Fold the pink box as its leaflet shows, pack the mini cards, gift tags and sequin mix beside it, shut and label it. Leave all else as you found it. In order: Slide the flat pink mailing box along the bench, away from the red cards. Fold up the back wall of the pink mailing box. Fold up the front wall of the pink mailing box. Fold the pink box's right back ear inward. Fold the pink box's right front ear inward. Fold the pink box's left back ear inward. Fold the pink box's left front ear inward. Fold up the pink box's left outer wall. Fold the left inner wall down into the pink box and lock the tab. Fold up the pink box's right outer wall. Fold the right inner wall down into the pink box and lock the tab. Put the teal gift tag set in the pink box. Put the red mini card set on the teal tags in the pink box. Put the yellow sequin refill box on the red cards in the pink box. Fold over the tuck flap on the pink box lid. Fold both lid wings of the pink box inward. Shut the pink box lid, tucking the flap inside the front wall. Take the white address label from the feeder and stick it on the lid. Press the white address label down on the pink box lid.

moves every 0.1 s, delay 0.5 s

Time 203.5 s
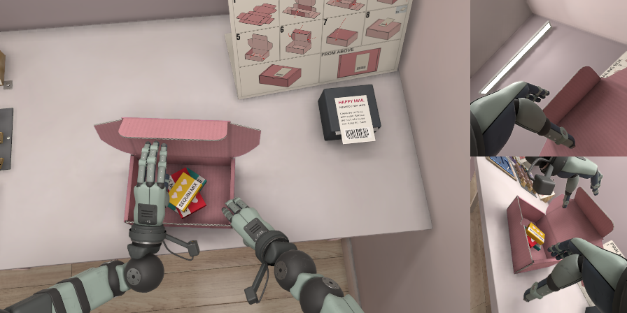C575 R505723271489598514439482577080t512493604i517586605m503585606r490586603e555637197 L467693294509537592497593463081t513511603i517414605m503411605r490410602e412664223

L500499496
L500499495
hold
hold
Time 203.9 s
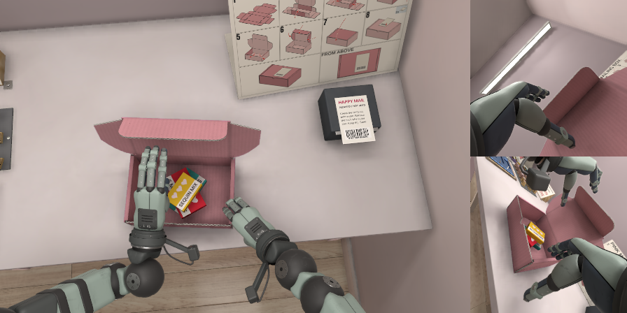C575 R505723271489598513439483578080t512493604i517586605m503585605r490586603e555637197 L467693295508537592497593463081t513511603i517414605m503411605r490410602e413664223

R500499499500501501500i500501499m500499500r500501500 L498500498499500499500i500499500
R504497501499505506500t501504500i500498500m500496500r500497500 L491503498496500493500t500497501i500502500m500504500r500504500
R509495504498510511500t501508500i500495500m500492500r500494500 L484506497494500486500t500493501i500505500m500507500r500507500
R511494506497512514500t500510500i500493499m500490500r500491500 L480507497492500483500t500490501i500509500m500510500r500510500
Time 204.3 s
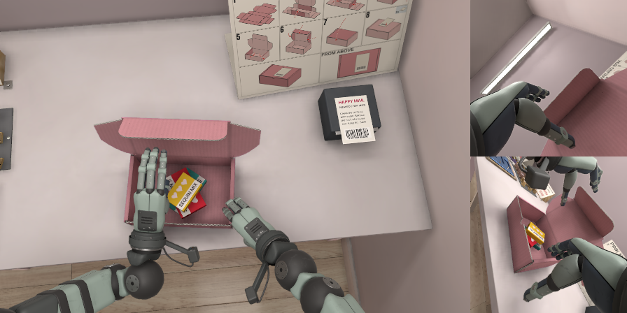C575 R505723271489598513439483578080t512493604i517586605m503585605r490586603e555637197 L467693294508537592497593463081t513511603i517414605m503411605r490410602e413663223

R511493507497512514500t500510500i500495499m500489500r500490500 L479506497492500482500t500489501i500510500m500511500r500511500
R511493507497512514500t500511500m500489500r500489500 L478506497492500482500t500489500i500510500m500511500r500511500
R510493507497513514500t500505500i500496499m500495500r500489500 L479507497492501482500t500489500i500510500m500511500r500511500
R510494506497513514500t500504500i500493499m500495500r500496500 L479506498491501482500t500490500i500504500m500507500r500507500
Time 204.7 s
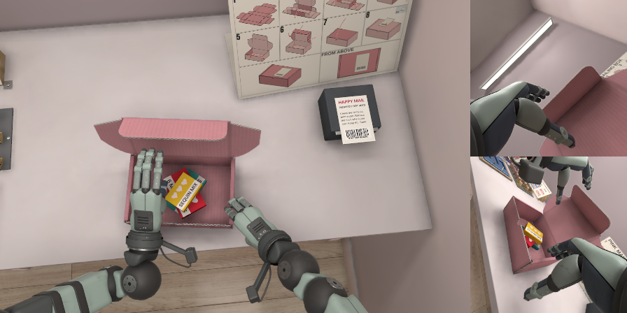C575 R506722272482598513447479582071t513497605i517581607m503581605r490583603e558638197 L464694293512541590506591458079t513508604i517417606m503414605r490414602e409664222

R510493506497512514500t500504500i500491500m500497500r500496500 L479506498491500483500t500496500i500504500m500505500r500505500
R510493506497512514500i500496500m500497500 L478506497492500483500t500497500i500503500m500504500r500504500
R511493507497512514500t500499500i501500500m500499500 L478506497492501482500t500500499i500501500m500501500
R511494507497512514500t500504500i500498500m500498500 L479506498492501482500t500494499i500503499m500502499
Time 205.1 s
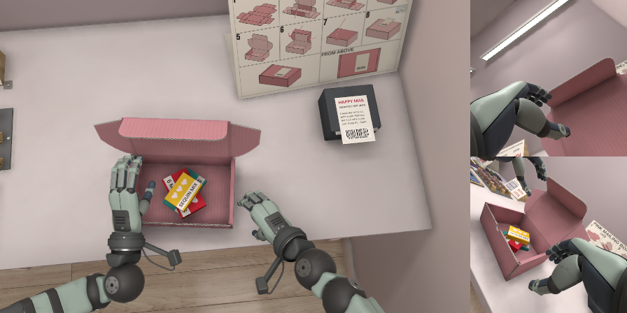C575 R510720275467593513465475590052t513508605i517575606m503570605r490572603e563641195 L457697293522546586526582449056t513496605i517428606m503426605r490426602e399667220

R510493507497512514500t500501500i500498500m500499500 L478506499491500482500t500499500i500501500m500501500
R510493507497512514500t500502500i500498500 L478506499491500483500t500498500i500502500
R510492507497512514500e509512497 L478506498491500482500t500501500i501500500
R510493507497512514500 L478506498492501482500
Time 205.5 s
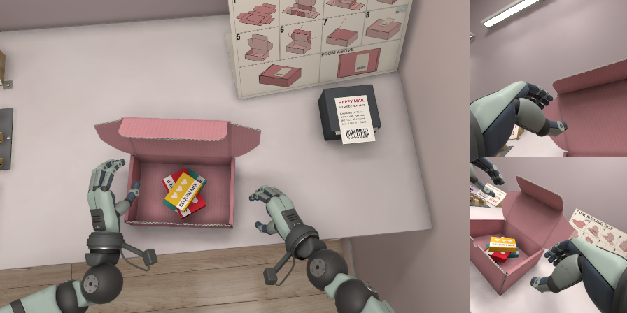C575 R514717279449584517490474596043t513512605i517568605m504566605r490567603e570646193 L447700292537549579547563438043t513489605i517433606m504433605r490433602e380673211

R511493507497513514500 L477505499492501482500i500499500
R510493507497512514500 L477505500491500482500
R509492507497512514500 L477505500491500483500
R508492509497512514500 L477506500492500483500e490503486
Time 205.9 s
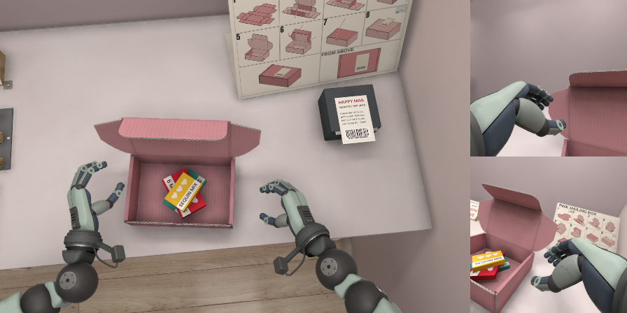C575 R518713282436573524513479597040t513513605i518566605m504565605r490567603e574650191 L438702292550548572561540431039t513487604i517435605m504434605r490434602e370676202

R508494510496512514500 L477505501492500482500
R506494512497512514500 L480504507492500482500
R504496514497513514500 L484502514492500482500
R502497515497513514500 L491500520492501483500
